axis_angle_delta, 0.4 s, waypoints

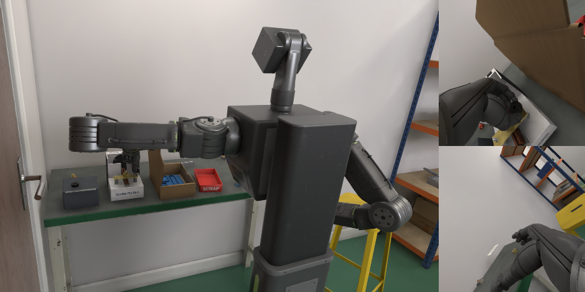R 288 -262 90, 96 28 6, 28 -96 4, 81, tips 13 -10 103, 18 89 104, 3 90 105, -11 90 102, -24 88 86. L 481 335 107, 0 0 -100, -98 19 0, 16, tips 13 -25 104, 20 -55 105, 5 -52 104, -8 -36 47, -18 -35 43. Base. Camera -693 540 653, 85 -41 -34, -40 -91 8

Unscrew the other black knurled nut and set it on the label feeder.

right position: 0.0 0.0 0.0; rotation: -0.70 -0.72 -0.01 0.1; index: 0.0 0.0 0.0; ring: 0.0 0.0 0.0
left position: 0.0 0.2 1.6; rotation: 0.00 0.01 -1.00 12.9; gripper: 0.1; thumb: 0.2 -1.2 -0.3; index: -0.2 1.1 -0.3; middle: 0.0 0.2 0.0; ring: 0.0 0.0 0.0; little: 0.0 0.0 0.0
